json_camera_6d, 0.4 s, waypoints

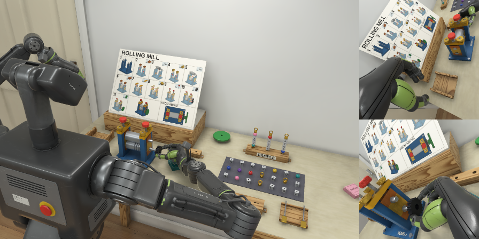R -77 129 1272, -90 2 44, 38 -47 80, 21, tips 13 22 124, 15 71 125, 6 45 63, -10 43 56, -22 41 51. L -436 -124 1276, -2 86 50, -91 20 -37, 35, tips 15 -22 124, 24 -71 125, 6 -72 125, -10 -40 66, -21 -39 59. Base. Camera 821, 2 -86 -51
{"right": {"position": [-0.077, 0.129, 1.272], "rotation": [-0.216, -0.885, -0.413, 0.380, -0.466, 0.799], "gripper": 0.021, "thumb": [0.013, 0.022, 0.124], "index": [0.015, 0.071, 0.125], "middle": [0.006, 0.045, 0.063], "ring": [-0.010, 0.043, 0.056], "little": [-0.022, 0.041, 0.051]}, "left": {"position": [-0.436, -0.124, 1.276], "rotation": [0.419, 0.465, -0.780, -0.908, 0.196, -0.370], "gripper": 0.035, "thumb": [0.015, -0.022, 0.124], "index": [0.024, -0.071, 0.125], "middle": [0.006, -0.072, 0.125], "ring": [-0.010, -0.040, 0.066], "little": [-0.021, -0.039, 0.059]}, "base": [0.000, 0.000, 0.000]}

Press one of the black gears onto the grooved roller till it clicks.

{"right": {"position": [-0.086, 0.127, 1.275], "rotation": [-0.216, -0.885, -0.412, 0.381, -0.465, 0.799], "gripper": 0.005, "thumb": [0.015, 0.038, 0.120], "index": [0.017, 0.056, 0.121], "middle": [0.006, 0.044, 0.063], "ring": [-0.010, 0.043, 0.056], "little": [-0.021, 0.041, 0.051]}, "left": {"position": [-0.436, -0.124, 1.276], "rotation": [0.417, 0.465, -0.781, -0.909, 0.204, -0.364], "gripper": 0.035, "thumb": [0.015, -0.022, 0.124], "index": [0.024, -0.072, 0.125], "middle": [0.006, -0.072, 0.125], "ring": [-0.010, -0.040, 0.066], "little": [-0.021, -0.039, 0.059]}, "base": [0.000, 0.000, 0.000]}
